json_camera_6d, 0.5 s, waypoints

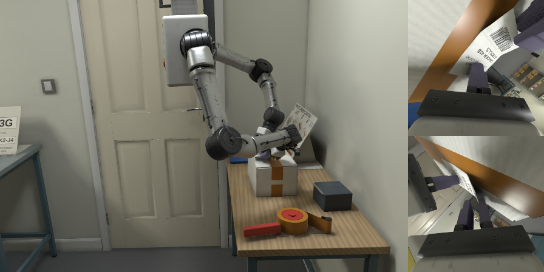R 264 76 1493, -45 44 77, 4 88 -48, 14. L 261 70 1590, -37 93 -3, -72 -31 -62, 0. Base. Camera 680, -4 -96 -28
{"right": {"position": [0.264, 0.076, 1.493], "rotation": [0.890, 0.182, 0.417, 0.043, 0.878, -0.476], "gripper": 0.014}, "left": {"position": [0.261, 0.070, 1.590], "rotation": [0.582, 0.204, -0.787, -0.723, -0.313, -0.616], "gripper": 0.000}, "base": [0.000, 0.000, 0.000]}

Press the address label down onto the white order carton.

{"right": {"position": [0.264, 0.064, 1.410], "rotation": [0.889, 0.187, 0.418, 0.038, 0.879, -0.475], "gripper": 0.063}, "left": {"position": [0.261, 0.061, 1.581], "rotation": [0.581, 0.203, -0.788, -0.725, -0.309, -0.615], "gripper": 0.000}, "base": [0.000, 0.000, 0.000]}
